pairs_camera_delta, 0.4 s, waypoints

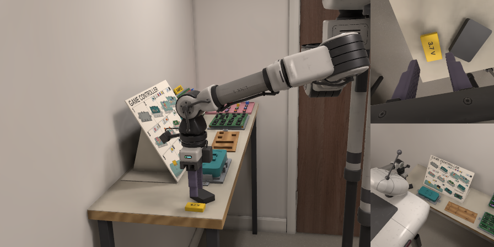R 29 170 1017, 6 97 25, 28 -26 93, 40. Base. Camera 483, -6 -97 -25

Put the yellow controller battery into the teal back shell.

position x=-3 y=+41 z=+13 rotation rx=+0.0 ry=+0.4 rz=+0.1 grip=-6 | base forward=+0 left=+0 turn_left=+0.0
